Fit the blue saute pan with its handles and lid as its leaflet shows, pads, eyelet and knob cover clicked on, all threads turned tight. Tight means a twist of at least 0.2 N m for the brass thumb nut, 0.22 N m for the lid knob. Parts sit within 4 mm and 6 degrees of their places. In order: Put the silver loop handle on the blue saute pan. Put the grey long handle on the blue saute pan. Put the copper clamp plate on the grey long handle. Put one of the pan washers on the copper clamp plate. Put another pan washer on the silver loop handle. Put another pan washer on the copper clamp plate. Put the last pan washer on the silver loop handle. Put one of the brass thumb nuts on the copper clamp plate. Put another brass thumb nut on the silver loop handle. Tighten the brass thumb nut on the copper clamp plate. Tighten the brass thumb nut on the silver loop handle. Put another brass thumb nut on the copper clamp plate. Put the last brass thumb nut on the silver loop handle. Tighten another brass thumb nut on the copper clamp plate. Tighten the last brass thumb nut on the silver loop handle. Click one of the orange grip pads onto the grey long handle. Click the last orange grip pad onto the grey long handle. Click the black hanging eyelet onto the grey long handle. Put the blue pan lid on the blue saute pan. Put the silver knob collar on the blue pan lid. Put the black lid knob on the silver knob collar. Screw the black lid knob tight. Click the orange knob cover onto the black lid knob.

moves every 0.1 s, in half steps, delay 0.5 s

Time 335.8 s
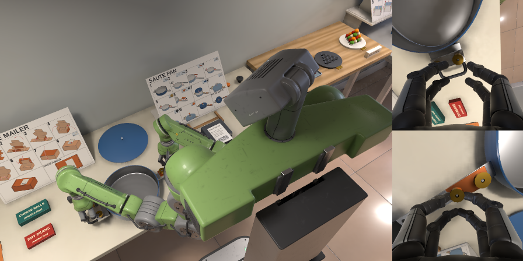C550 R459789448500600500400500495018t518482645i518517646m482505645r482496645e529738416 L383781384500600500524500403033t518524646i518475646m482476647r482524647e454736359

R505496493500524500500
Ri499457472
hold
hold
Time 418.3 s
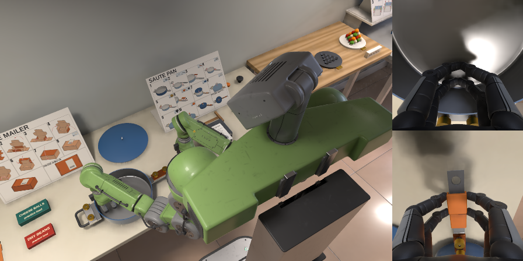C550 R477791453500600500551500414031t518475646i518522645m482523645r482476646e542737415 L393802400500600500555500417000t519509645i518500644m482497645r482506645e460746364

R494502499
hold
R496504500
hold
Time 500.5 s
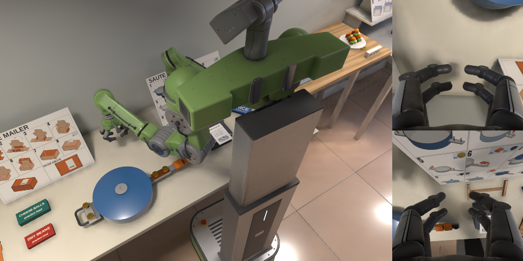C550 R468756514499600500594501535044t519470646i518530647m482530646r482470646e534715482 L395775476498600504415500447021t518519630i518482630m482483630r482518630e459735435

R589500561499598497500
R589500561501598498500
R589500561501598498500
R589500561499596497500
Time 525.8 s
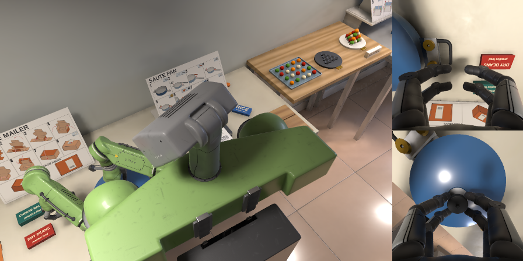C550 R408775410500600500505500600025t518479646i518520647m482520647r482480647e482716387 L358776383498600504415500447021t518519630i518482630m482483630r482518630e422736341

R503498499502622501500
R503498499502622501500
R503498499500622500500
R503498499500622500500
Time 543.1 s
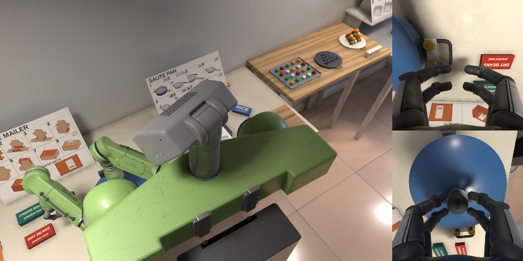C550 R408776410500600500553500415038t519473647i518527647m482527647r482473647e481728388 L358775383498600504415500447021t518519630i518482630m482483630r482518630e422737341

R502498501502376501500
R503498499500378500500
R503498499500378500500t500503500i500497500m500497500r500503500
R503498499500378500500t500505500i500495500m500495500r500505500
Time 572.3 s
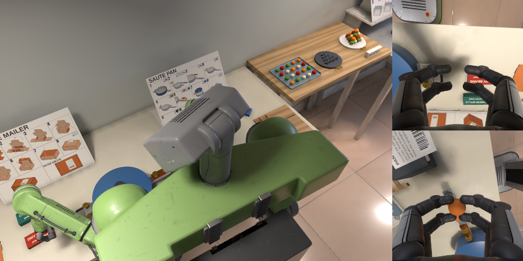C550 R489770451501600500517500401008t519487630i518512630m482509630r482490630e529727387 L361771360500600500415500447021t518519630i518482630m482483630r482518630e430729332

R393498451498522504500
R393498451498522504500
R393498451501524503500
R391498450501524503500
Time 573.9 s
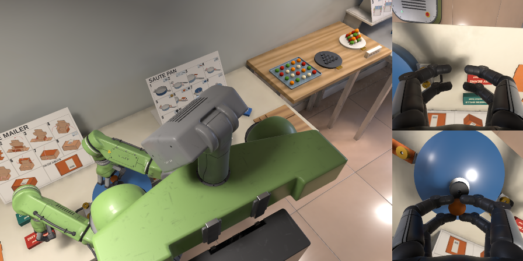C550 R403771413502600500455501411008t519487630i518512630m482509630r482490630e476716389 L361771360500600500415500447021t518519630i518482630m482483630r482518630e430729332

hold
R504498500
R506498501
hold
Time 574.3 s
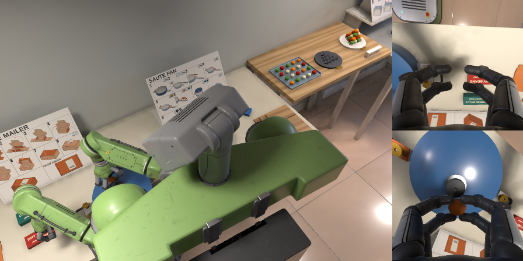C550 R402771412500600500455500411008t519487630i518512630m482509630r482490630e475716389 L361771360500600500415500447021t518519630i518482630m482483630r482518630e430729332

hold
R504498500
hold
R505498498
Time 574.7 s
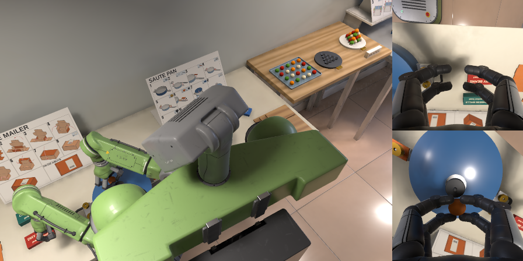C550 R401771412500600500455500411008t519487630i518512630m482509630r482490630e475716389 L361771360500600500415500447021t518519630i518482630m482483630r482518630e430729332

R516502494
R527506488
R532508488
R529508489
R521510492500502500500
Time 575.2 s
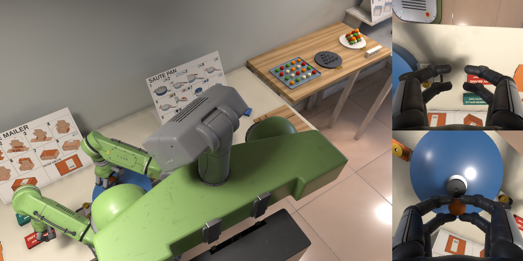C550 R402771413500600500455500411008t519487630i518512630m482509630r482490630e475717389 L361771360500600500415500447021t518519630i518482630m482483630r482518630e430729332

R508512497
R503512499
R502512501
hold
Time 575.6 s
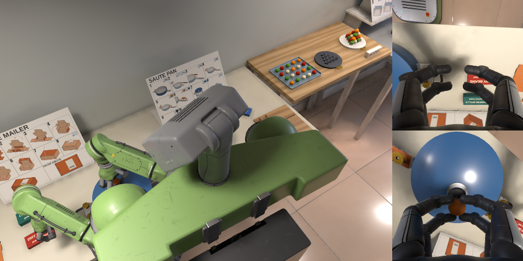C550 R407773411500600500455500411008t519487630i518512630m482509630r482490630e479721388 L361771360500600500415500447021t518519630i518482630m482483630r482518630e430729332

hold
hold
R503502497
R503504499i500493496m500497499r500506497
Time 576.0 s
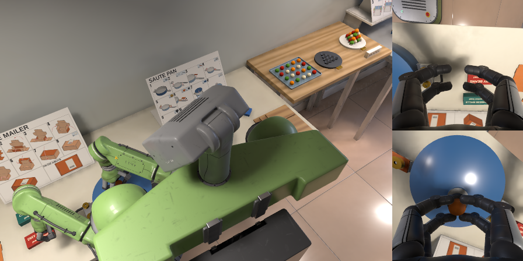C550 R408775410500600500454500411008t519487630i518512630m482509630r482490630e481724387 L361771360500600500415500447021t518519630i518482630m482483630r482518630e430729332

R503504499t500501500i500498499m500499500r500502499
Rt500499500i500501500m500501500r500499500
Rt500498500i500501500m500501500
Rt500498500i500502500m500502500r500498500
Rt500497500i500502500m500502500r500498500
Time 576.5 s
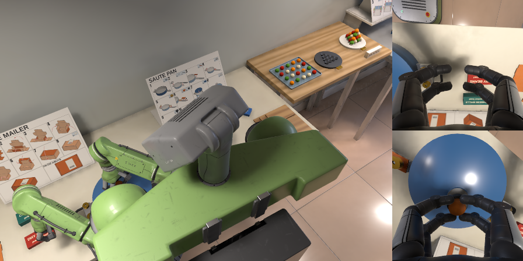C550 R408776410500600500454500411008t519487630i518512630m482509630r482490630e481724387 L361771360500600500415500447021t518519630i518482630m482483630r482518630e430729332

Rt500494501i500506500m500508500r500493500
Rt500491501i500509500m500511500r500490500
Rt500492501i500508500r500490500
Rt500493502i500503501m500504501r500495501
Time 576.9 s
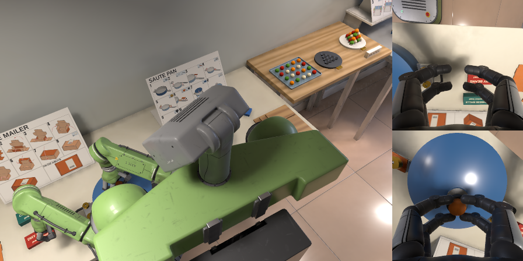C550 R408777410500600500454500411012t519485630i518513630m482511630r482488630e481724387 L361771360500600500415500447021t518519630i518482630m482483630r482518630e430729332

R504496500t499500500
R503480499t500503500r500501501
R499468502t500508499i500498500m500497500r500503500
R486472507i500495500m500495500r500505500
R477486514i500495500m500495500r500505500
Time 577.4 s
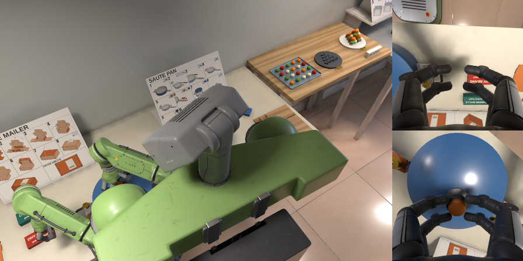C550 R408777410500600500454500411027t519477631i518521630m482520630r482480630e481724387 L361771360500600500415500447021t518519630i518482630m482483630r482518630e430729332

R483494510t500502500i500495500m500495500r500505500
Rt500502500i500495500m500495500r500505500
R503506499t500503500i500495500m500495500r500505500
R504516500t500503500i500495500m500495500r500505500
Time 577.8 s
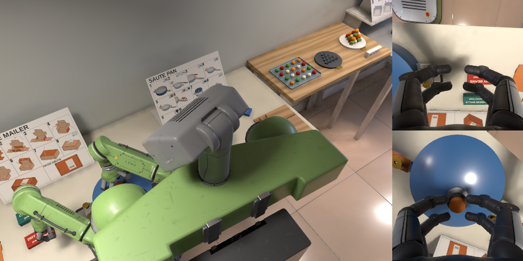C550 R408774410500600500454500411026t519479631i518521631m482521631r482479631e481723387 L361771360500600500415500447021t518519630i518482630m482483630r482518630e430729332

R505518498t500504500i500495500m500495500r500505500
R504520500i500496501m500495500r500505500
R503526497t500503501i500496501m500495500r500505500
R503532497t500503501m500495500r500505500
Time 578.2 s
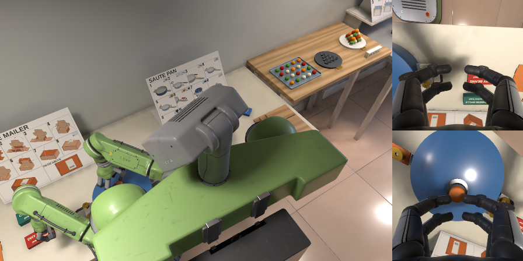C550 R404772412500600500454500411016t519484631i518515631m482515631r482484631e477719389 L361771360500600500415500447021t518519630i518482630m482483630r482518630e430729332

R503532497
Rr500503500
Rr500503499
R505530498
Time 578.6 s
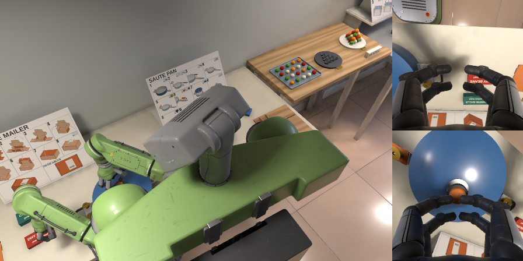C550 R404774412500600500454500411008t519486630i518511629m482509631r482490631e477720389 L361771360500600500415500447021t518519630i518482630m482483630r482518630e430729332

R505528498i500502502
R505520498t500499502
R505508498t500501501i500498501m500495497r500505497
R503496497t500502500i500495499m500492495r500508495
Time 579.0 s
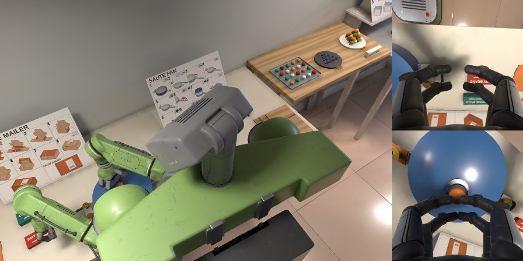C550 R404774412500600500454500411008t519486629i518510629m482506632r482493632e476719389 L361771360500600500415500447021t518519630i518482630m482483630r482518630e429729332

R503488497t500504500i500494498m500491494r500509494
R505486498t500501500i500499499m500497496r500504496
R505490498t500494501i500508502m500507499r500493499
Rt500490502i500514503m500515500r500486500
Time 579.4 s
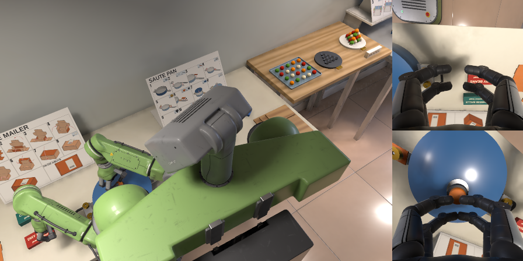C550 R404774412500600500454500411008t519487628i518511628m482506632r482493632e477719389 L361771360500600500415500447021t518519630i518482630m482483630r482518630e429729332

Ri500513503m500514501r500486501
hold
hold
hold
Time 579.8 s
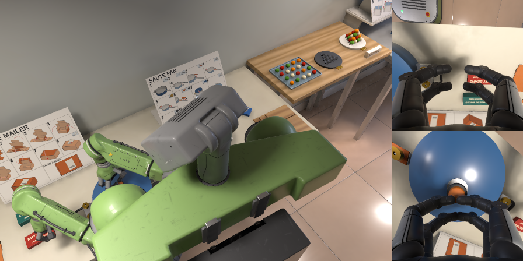C550 R404773412500600500454500411001t519489629i518506627m482506631r482494631e477719389 L360771360500600500415500447021t518519630i518482630m482483630r482518630e430729332

hold
hold
R505498498
R516498494
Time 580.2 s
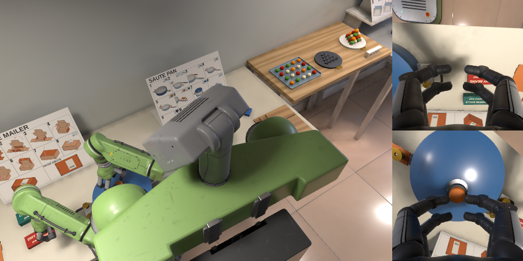C550 R404773412500600500454500411024t519480630i518520631m482519631r482481631e477719388 L361771360500600500415500447021t518519630i518482630m482483630r482518630e430729332

R525500489
R523506488
R517510492
R511516496
R505518498
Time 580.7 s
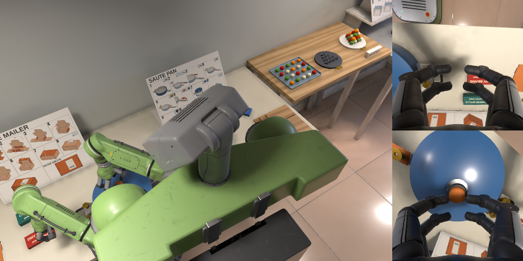C550 R404773412500600500454500411026t519479631i518521631m482521631r482479631e477719388 L361771360500600500415500447021t518519630i518482630m482483630r482518630e430729332

R503512499
hold
hold
R503498499
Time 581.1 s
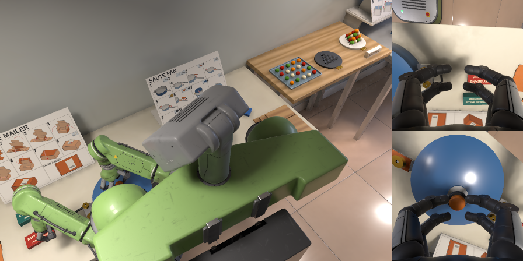C550 R408774410500600500454500411026t519479631i518521631m482521631r482479631e481723387 L361771360500600500415500447021t518519630i518482630m482483630r482518630e430729332

Rt500505500i500497500m500497500r500503500
Rt500507500i500495500m500495500r500506500
Ri500495500m500495500
Ri500495500m500495500r500501500
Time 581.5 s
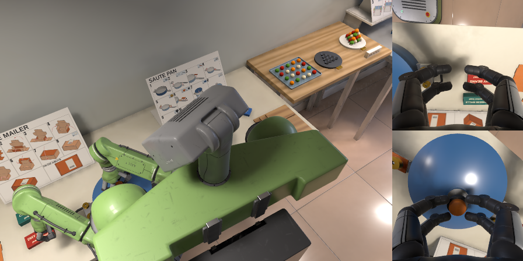C550 R408777410500600500454500411026t519479631i518521631m482521631r482479631e481724387 L361771360500600500415500447021t518519630i518482630m482483630r482518630e430729332

Rt500502500i500495500m500495500r500500499
Rt500502500i500495500m500495500
Rt500497500i500495500m500494500
Ri500500499m500494499
Ri500501499m500497499
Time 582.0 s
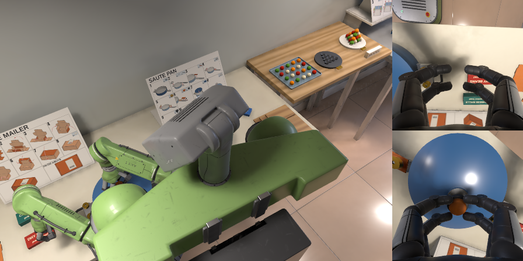C550 R408777410500600500454500411015t519486631i518517631m482516631r482482632e481724387 L361771360500600500415500447021t518519630i518482630m482483630r482518630e430729332

Rt500503499i500496498m500497498r500505498
Rt500506498i500492497m500494496r500508496
Rt500505498i500494498m500495497r500506497
Ri500494498m500495497r500507497
R503494499t500503499i500494497m500494497r500508497
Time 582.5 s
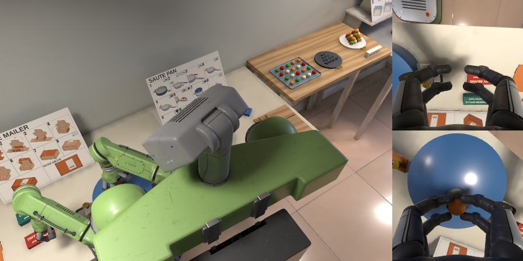C550 R408777410500600500454500411013t519483631i518513631m482511631r482480631e481724387 L361771360500600500415500447021t518519630i518482630m482483630r482518630e430729332

R504492500m500494496r500508496
R503488499
R503488499t500504498i500494497m500493496r500505498
R503488499t500505497i500493496m500492496r500506498
Ri500492496
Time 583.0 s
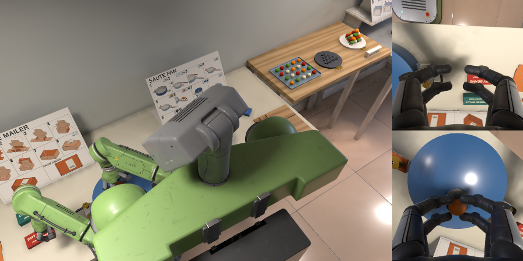C550 R408777410500600500454500411008t519487630i518511630m482510631r482481631e481724387 L361771360500600500415500447021t518519630i518482630m482483630r482518630e430729332

Rt500506497m500492496r500507497
Ri500492496
hold
R503496497
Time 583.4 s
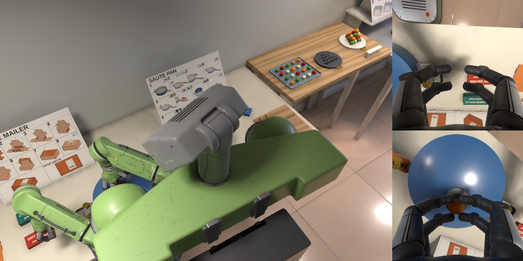C550 R408776410500600500454500411005t519487630i518509630m482508629r482487629e481724387 L361771360500600500415500447021t518519630i518482630m482483630r482518630e430729332

R504496495
R504500495
R503502497i500491495m500492495r500508496
Rt500502498i500497497m500497497r500504497
Rt500494501i500507499m500508499r500496499
Rt500489501i500514500m500515500r500491500
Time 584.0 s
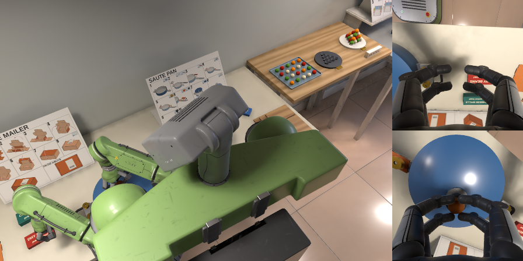C550 R408775410500600500454500411004t519489630i518508631m482507630r482487630e481724387 L361771360500600500415500447021t518519630i518482630m482483630r482518630e430729332

R503502497t500487502i500515501m500516501r500490501
Rt499492501i500510501m500510501
Rt499498500r500497501
Ri500501500
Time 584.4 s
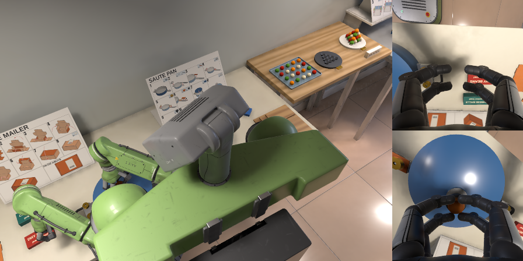C550 R408775410500600500454500411004t519489630i518508630m482507630r482486630e481724387 L361771360500600500415500447021t518519630i518482630m482483630r482518630e430729332

hold
hold
R503496499
R503482499
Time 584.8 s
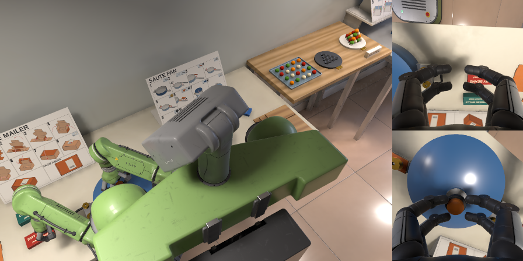C550 R408776409500600500454500411029t519477631i518522630m482522630r482478630e481724387 L361771360500600500415500447021t518519630i518482630m482483630r482518630e430729332

R503468499
R504462502
R504464500
R503478499
R503492499
hold
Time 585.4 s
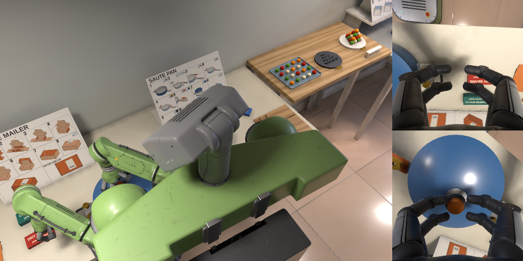C550 R408775409500600500454500411030t518477631i518523631m482523630r482477631e481724387 L361771360500600500415500447021t518519630i518482630m482483630r482518630e430729332

hold
R524494500t500495500i500505500m500506500r500495500 Lt501505500i500494500m500494500r500506500
R550490500t500490502i500511503m500511503r500489503 Lt501510501i500490500m500489500r500510500
R580486502t500487507i500514508m500514508r500486508
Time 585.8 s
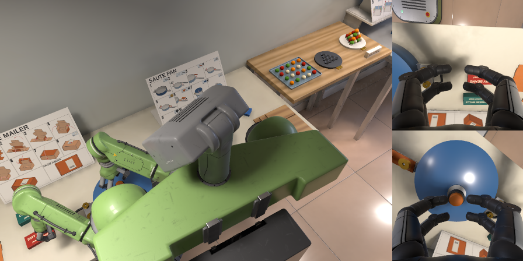C550 R408768409500600500454500411030t518477631i518523631m482523630r482477631e481721387 L361771360500600500415500447021t518519630i518482630m482483630r482518630e430729332

R601482505t500490507 Lt500505500
R616482505
R623482504
R616482505
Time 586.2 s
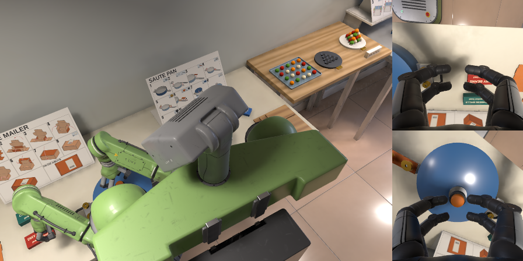C550 R411768410500600500454500411035t518475631i518525631m482525631r482475631e482722387 L361771360500600500415500447026t518521631i518479631m482480630r482521630e430729332

R602482506
R580486502
R556492501
R530496500
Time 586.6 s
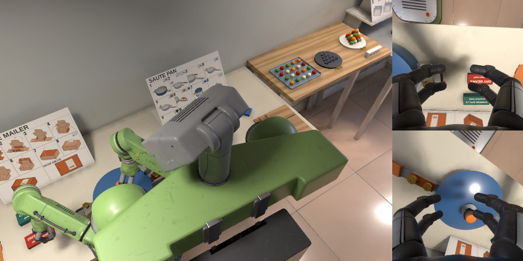C550 R432764411498600500454500411059t518463638i518538638m482538638r482462638e498727384 L361771360500600500415500447040t519528631i518472631m482472630r482528630e430729332

R513498501
hold
hold
hold
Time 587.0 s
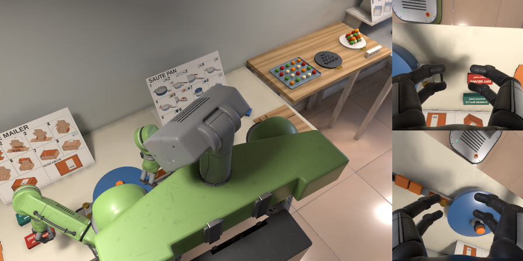C550 R451761411498600500454500411059t518463639i518538638m482538638r482462639e515727380 L361771360500600500415500447041t519528631i518472631m482472630r482528630e429729332

hold
Re506478496 L505496498e500502500
hold
hold
